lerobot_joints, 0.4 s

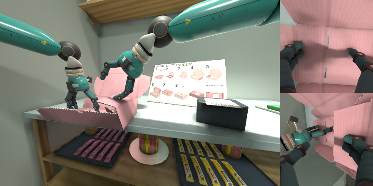R joints 122 37 -84 98 -96 32 8, 491 209 923, 16 76 -63, 2 -64 -77, 74, tips 0 -47 145, 12 46 146, -12 44 147. L joints 102 95 -81 113 -94 67 -44, 515 360 820, 23 3 -97, 3 -100 -2, 104, tips 0 61 145, 12 -60 147, -12 -60 146. Torso joints 365. Base. Head 14 8. Camera 180 22 947, 96 24 -14, 24 -97 0
{"right_j1.pos": 122.3, "right_j2.pos": 36.9, "right_j3.pos": -83.5, "right_j4.pos": 98.1, "right_j5.pos": -96.0, "right_j6.pos": 32.4, "right_j7.pos": 8.0, "right_grip.pos": 59, "right_thumb_x.pos": 0.0, "right_thumb_y.pos": -46.5, "right_thumb_z.pos": 145.0, "right_index_x.pos": 11.5, "right_index_y.pos": 45.6, "right_index_z.pos": 146.3, "right_middle_x.pos": -11.5, "right_middle_y.pos": 44.0, "right_middle_z.pos": 146.7, "left_j1.pos": 102.4, "left_j2.pos": 95.0, "left_j3.pos": -81.4, "left_j4.pos": 113.1, "left_j5.pos": -94.3, "left_j6.pos": 67.0, "left_j7.pos": -43.8, "left_grip.pos": 83, "left_thumb_x.pos": 0.0, "left_thumb_y.pos": 61.1, "left_thumb_z.pos": 145.5, "left_index_x.pos": 11.5, "left_index_y.pos": -60.0, "left_index_z.pos": 146.5, "left_middle_x.pos": -11.5, "left_middle_y.pos": -60.1, "left_middle_z.pos": 146.1, "t1.pos": 364.6, "forward.pos": 0.0, "left.pos": 0.0, "turn_left.pos": 0.0, "pan.pos": 14.0, "tilt.pos": 8.0}

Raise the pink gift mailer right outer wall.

{"right_j1.pos": 122.1, "right_j2.pos": 36.5, "right_j3.pos": -83.6, "right_j4.pos": 97.4, "right_j5.pos": -95.9, "right_j6.pos": 32.2, "right_j7.pos": 7.7, "right_grip.pos": 60, "right_thumb_x.pos": 0.0, "right_thumb_y.pos": -46.8, "right_thumb_z.pos": 145.0, "right_index_x.pos": 11.5, "right_index_y.pos": 46.0, "right_index_z.pos": 146.3, "right_middle_x.pos": -11.5, "right_middle_y.pos": 46.5, "right_middle_z.pos": 146.7, "left_j1.pos": 101.5, "left_j2.pos": 93.1, "left_j3.pos": -82.7, "left_j4.pos": 112.9, "left_j5.pos": -97.1, "left_j6.pos": 67.6, "left_j7.pos": -42.0, "left_grip.pos": 83, "left_thumb_x.pos": 0.0, "left_thumb_y.pos": 63.4, "left_thumb_z.pos": 145.6, "left_index_x.pos": 11.5, "left_index_y.pos": -60.4, "left_index_z.pos": 146.9, "left_middle_x.pos": -11.5, "left_middle_y.pos": -56.1, "left_middle_z.pos": 148.1, "t1.pos": 363.8, "forward.pos": 0.0, "left.pos": -0.1, "turn_left.pos": 0.0, "pan.pos": 14.0, "tilt.pos": 8.0}
